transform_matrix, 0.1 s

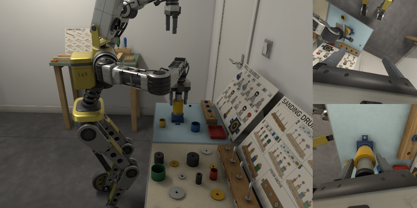R 402 -214 104, 0 0 -100, 100 -4 0, 65. L 401 -47 452, 0 0 -100, 0 100 0, 110. Base. Camera 38 -1248 613, 21 88 -43, 97 -23 0
right matrix: 0.041 0.999 0.002 0.402 0.999 -0.041 -0.002 -0.214 -0.002 0.002 -1.000 0.104; gripper: 0.065
left matrix: -1.000 -0.001 0.001 0.401 -0.001 1.000 -0.001 -0.047 -0.001 -0.001 -1.000 0.452; gripper: 0.110
base: 0.000 0.000 0.000

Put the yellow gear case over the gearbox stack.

right matrix: -0.150 0.989 0.002 0.402 0.989 0.150 -0.001 -0.214 -0.002 0.002 -1.000 0.105; gripper: 0.066
